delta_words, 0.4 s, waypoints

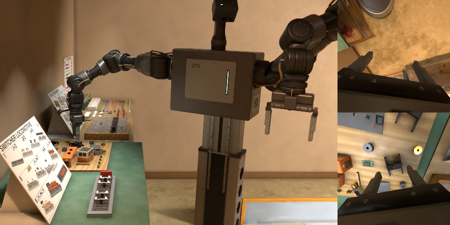R -480 534 1814, 0 100 -1, -44 1 90, 70. L 361 256 981, 0 100 0, 89 0 -45, 110. Base. Camera 605, 1 21 98, 100 -4 0

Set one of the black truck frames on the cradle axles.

R left 1 down 47 away 2 tipaway 0 L right 0 B500500500
